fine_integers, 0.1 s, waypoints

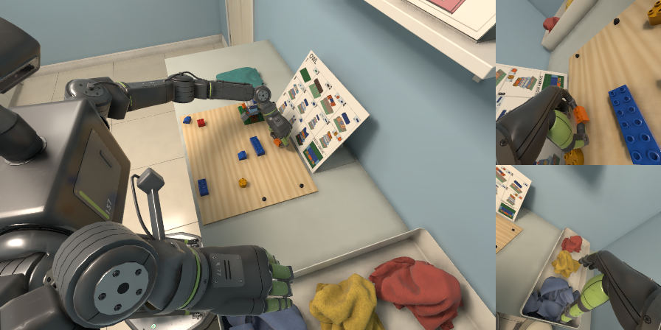R 371 -262 414, 0 0 -100, 100 0 0, 96, tips 15 -12 123, 21 106 124, 4 106 125, -13 107 122, -28 104 102. L 601 330 24, 15 8 -99, -46 89 0, 15, tips 17 -25 107, 17 -67 108, 6 -44 67, -10 -40 60, -21 -39 54. Base. Camera 377 -349 820, 7 59 -80, 99 -16 -3
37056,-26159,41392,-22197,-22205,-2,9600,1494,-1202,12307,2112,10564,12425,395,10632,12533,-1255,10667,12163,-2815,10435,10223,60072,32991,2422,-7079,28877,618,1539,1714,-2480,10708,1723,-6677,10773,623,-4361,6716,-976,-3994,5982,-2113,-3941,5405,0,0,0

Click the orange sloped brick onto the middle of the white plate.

37049,-26130,41388,-22200,-22209,-17,9600,1492,-1200,12307,2113,10562,12425,393,10631,12533,-1256,10666,12164,-2816,10434,10224,60078,33127,3091,-7979,28655,693,115,1823,-4332,9946,2045,-4963,9911,622,-4358,6557,-986,-4009,5896,-2089,-3987,5301,18,-57,-6
